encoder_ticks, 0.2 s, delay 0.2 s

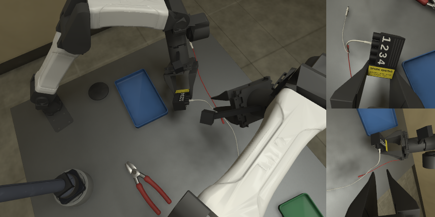R joints 10 27 65 77 51 32, 419 -108 957, 4 64 -76, 29 73 63, 24. L joints 22 45 64 72 51 67, 413 5 845, -25 -58 -77, -75 63 -23, 44. Camera 203 -236 1432, 21 38 -90, 79 -61 -7
2165,2353,2788,2921,2631,2409,24,2301,2565,2776,2863,2626,2814,44

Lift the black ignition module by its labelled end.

2212,2353,2856,2799,2604,2493,25,2295,2564,2801,2845,2506,2782,34
